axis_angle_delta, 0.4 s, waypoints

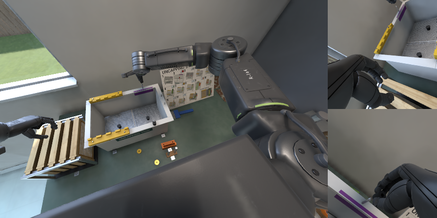R 608 -55 284, 4 -2 -100, 100 -1 4, 9, tips 13 27 104, 20 47 105, 5 51 105, -9 36 47, -18 35 43. L 423 360 296, 0 0 -100, -82 57 0, 27, tips 12 -20 105, 20 -59 105, 5 -59 105, -8 -34 56, -17 -33 50. Base. Head -19 57. Camera 120 -20 715, 51 -18 -84, -33 -94 0

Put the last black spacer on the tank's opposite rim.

right position: 0.2 0.1 -0.8; rotation: 0.83 -0.37 0.41 0.3; gripper: 0.0; thumb: 0.1 1.4 -0.5; index: -0.1 -0.6 -0.2; middle: 0.0 -0.9 -0.4; ring: 0.0 -0.1 0.1; little: 0.1 -0.1 0.1
left position: 0.0 -0.1 0.0; rotation: 0.87 0.38 -0.31 0.1; gripper: 2.7; thumb: 0.0 0.0 0.0; index: 0.0 -0.1 0.0; middle: 0.0 0.0 0.0; ring: 0.0 0.0 -0.1; little: 0.0 0.0 0.0
base: 0.0 0.0 0.0
head: 0.1 0.0
